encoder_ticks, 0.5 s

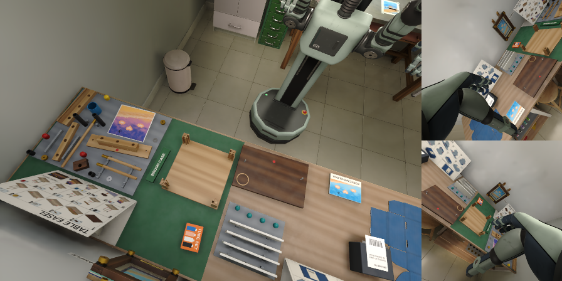R joints 153 -4 -1 17 19 -99 -15, 511 -185 578, 0 0 -100, 100 0 0, 81, tips 13 -10 103, 18 89 104, 3 90 105, -11 90 102. L joints 154 -2 1 25 17 -91 -14, 537 196 555, 0 0 -100, -100 0 0, 81, tips 13 10 103, 18 -89 104, 3 -89 105, -11 -90 102. Torso joints 645. Base. Camera 1229 -91 962, -38 -18 -91, -50 86 3
3788,2003,2033,2243,2259,919,1872,81,13,-10,103,18,89,104,3,90,105,-11,90,102,3796,2020,2057,2336,2238,1008,1887,81,13,10,103,18,-89,104,3,-89,105,-11,-90,102,645,0,0,2048

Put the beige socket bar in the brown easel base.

3786,2004,2033,2241,2257,919,1874,81,13,-10,103,18,89,104,3,90,105,-11,90,102,3794,2019,2056,2332,2236,1006,1889,81,13,10,103,18,-89,104,3,-89,105,-11,-90,102,645,70,-119,2072
